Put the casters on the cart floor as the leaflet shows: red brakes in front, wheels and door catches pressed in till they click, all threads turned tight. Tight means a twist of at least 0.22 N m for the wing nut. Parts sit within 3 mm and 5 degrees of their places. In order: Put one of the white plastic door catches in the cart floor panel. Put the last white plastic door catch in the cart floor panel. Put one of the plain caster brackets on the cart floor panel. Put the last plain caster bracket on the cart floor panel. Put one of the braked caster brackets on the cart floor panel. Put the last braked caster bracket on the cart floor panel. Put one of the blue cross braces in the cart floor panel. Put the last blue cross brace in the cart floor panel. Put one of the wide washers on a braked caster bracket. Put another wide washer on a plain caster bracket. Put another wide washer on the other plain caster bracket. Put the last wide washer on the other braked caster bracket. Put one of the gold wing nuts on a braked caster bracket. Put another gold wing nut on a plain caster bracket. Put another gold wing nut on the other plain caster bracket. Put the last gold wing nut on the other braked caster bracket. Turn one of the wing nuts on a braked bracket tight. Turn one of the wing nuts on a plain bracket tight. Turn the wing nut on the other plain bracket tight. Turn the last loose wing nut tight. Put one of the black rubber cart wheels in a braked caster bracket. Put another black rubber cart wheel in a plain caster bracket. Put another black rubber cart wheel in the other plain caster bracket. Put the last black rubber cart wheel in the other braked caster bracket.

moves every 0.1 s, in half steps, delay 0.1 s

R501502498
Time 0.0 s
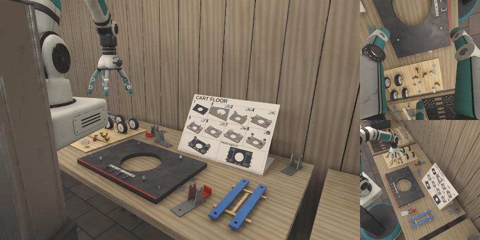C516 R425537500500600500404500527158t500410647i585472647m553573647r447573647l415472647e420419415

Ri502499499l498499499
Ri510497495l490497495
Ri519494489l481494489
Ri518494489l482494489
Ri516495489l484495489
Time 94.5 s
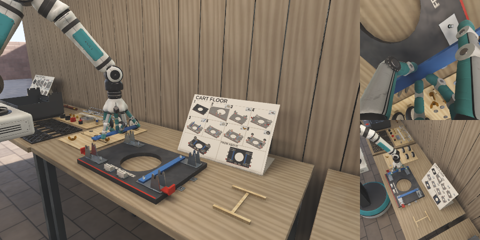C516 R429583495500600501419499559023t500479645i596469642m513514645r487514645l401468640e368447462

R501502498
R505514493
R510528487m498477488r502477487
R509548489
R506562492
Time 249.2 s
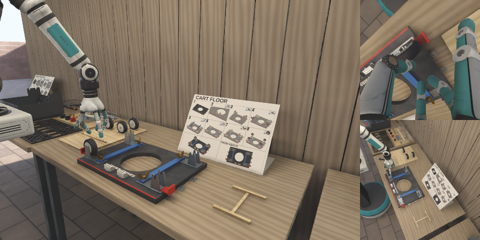C516 R406580493502600499560500580036t500473645i599467640m513522645r487522645l402469640e352440457

R527502619i505498495r498501501l491497493
R527504619i504499497m502501501l494498495
R528504617i504499497
R528502617i504499497r499500500l499500499
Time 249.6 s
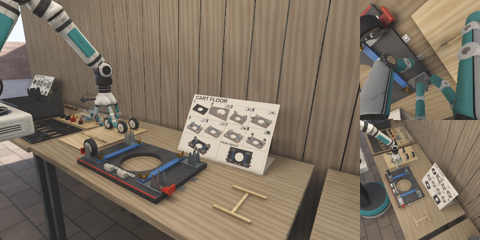C516 R412580519500600499560501580042t500470646i606465635m517524646r483524647l388464630e360446470

R528502617i504499497
R530504618i504499496l497499497
R530504618i503499497
R528502617503498499500
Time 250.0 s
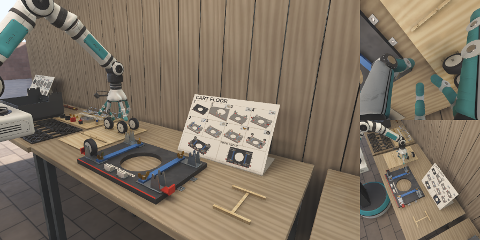C516 R419580545500600499560501580043t500470646i610464632m517524647r482524647l389464631e367456484

R528502617
R528506617
R527508613
R523516596
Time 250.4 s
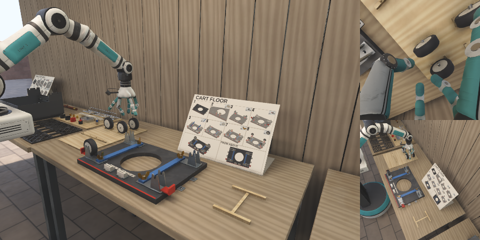C516 R425581572500600499559501580043t500470646i612464629m517524647r482524647l388464630e372471499

R517524574
R509526541
R504524512
hold
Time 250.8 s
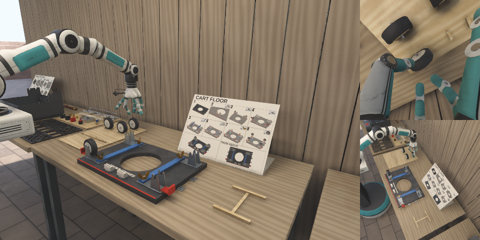C516 R429585588500600499559501580043t500470646i612464629m517524647r482524647l388464630e375488509

R501504498502500501500
R501500498
hold
hold
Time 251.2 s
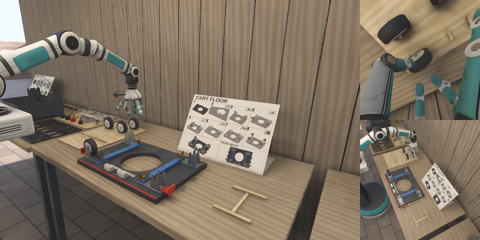C516 R429587588500600500559500580043t500470646i612464629m517524647r482524647l388464630e376488509

hold
hold
R500498496
hold
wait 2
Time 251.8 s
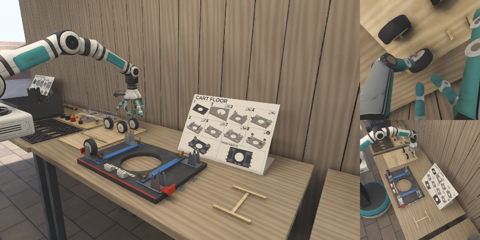C516 R429586588500600500559500580043t500470646i612464629m517524647r482524647l388464630e376488509

R500520496
R500538496
R500546496
R502540496
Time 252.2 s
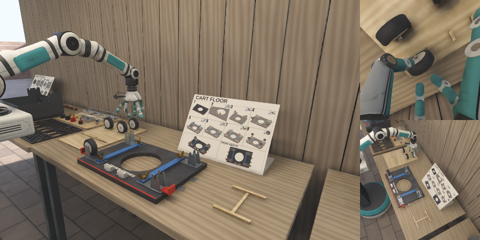C516 R429591588500600500559500580043t500470646i612464629m517524647r482524647l388464630e376490510

R501524498
hold
hold
hold
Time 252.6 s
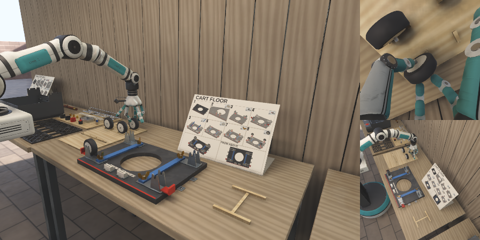C516 R429596588500600500559500580043t500470646i612464629m517524647r482524647l388464630e377492510

Rt500501500m499499500r501499500l499500499
Rt500505500m497496500r503496500
Rt500508500m495493500r505493500
Rt500510500m494491500r507491500
Rt500506500m496495500r504495500
Rt500510496i498500502m494492496r506492496l499499499
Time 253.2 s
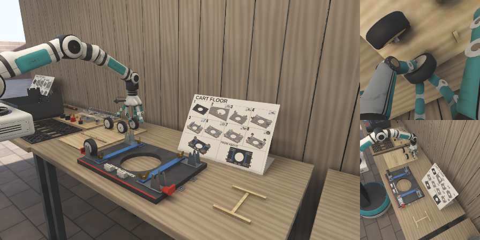C516 R429596588500600500559500580029t500478646i612464629m514519647r486518647l389464631e377492510

Rt500521486i495502505m489484488r511484488l502500501
Rt500531477i494502505m483476480r517476480l505501504
R499500497i493502506l506502505
Ri494502505l506502505
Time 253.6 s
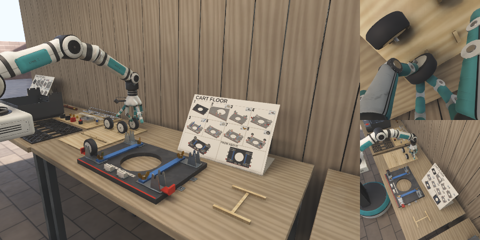C516 R429596588500600500559500580021t500482645i609465633m510516645r490516645l391464633e377492510

Ri494502505m486477483r514476482l506502505
Rm487476483l506502504
Ri496501503l506502504
R501496498
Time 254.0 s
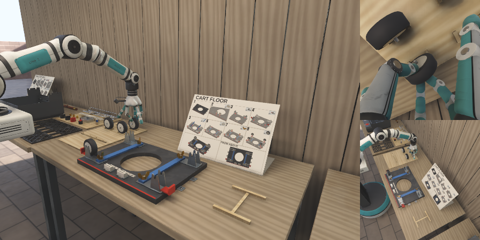C516 R429596588500600500559500580021t500482645i602467639m509516645r490516645l398467638e377492510

R499480497r513476482l505502503
R503460493
R523446464l504502502
R545440432m488476483r513475482l504501502
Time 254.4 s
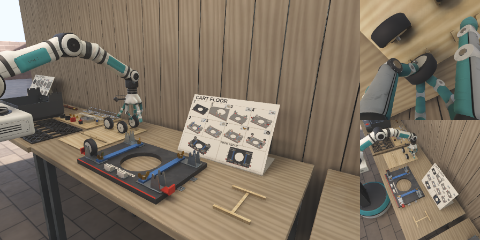C516 R429592587500600500559500580021t500482645i600467640m510516645r490516645l404469642e377490509

R559448408
R563462394l504501502
R550468382
R529468376
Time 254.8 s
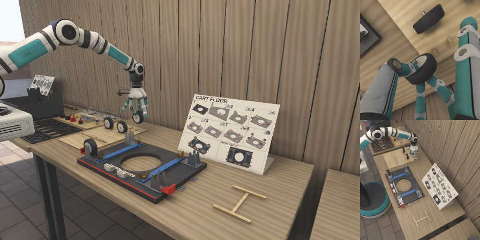C516 R441581569500600500559500580021t500482645i600467640m510516645r490516645l408470644e380477498

R504468374
R484472375
R473476381m489475483r512475482
R470484393
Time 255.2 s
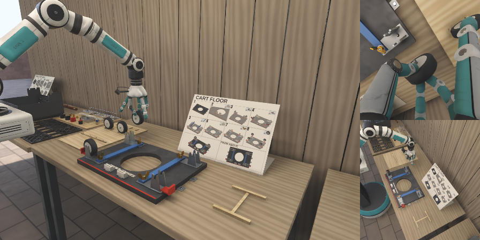C516 R443574542500600501559499580021t500482645i600467640m510516645r490516645l410471645e377461483

R478502428
R488518465
R496516490
R499506497r511474482
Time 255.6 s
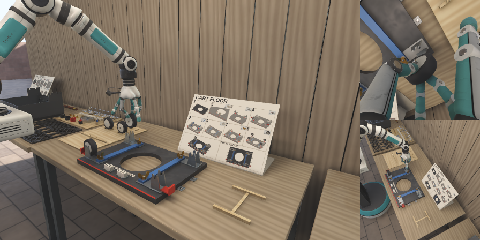C516 R439574526500600500559499580021t500482645i600467640m510515645r490516645l410471645e372454474

hold
hold
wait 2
R500502500
hold
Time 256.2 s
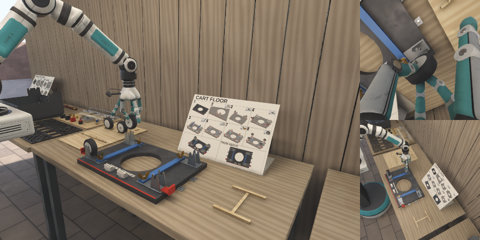C516 R439575526500600500559500580021t500482645i600467640m510515645r490515645l410471645e373454474

hold
Rm490475483r510474482l501500500
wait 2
R490514494
R482530491500502500500
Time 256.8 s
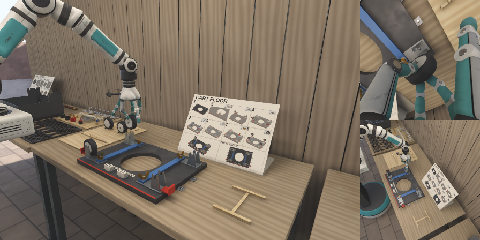C516 R439575526500600500559500580021t500482645i600467640m510515645r490515645l411471645e373454475

R487544495
R494552498
R499552497
R499546497m491475483r509474482
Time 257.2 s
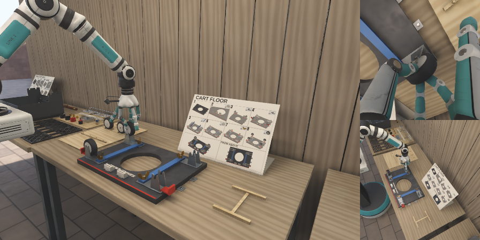C516 R436585525500600500560500580021t500482645i600467640m510515645r490515645l411471645e375456477

R499536497
R498526499
R500520500
R499524497t500530478m492475484r509474483
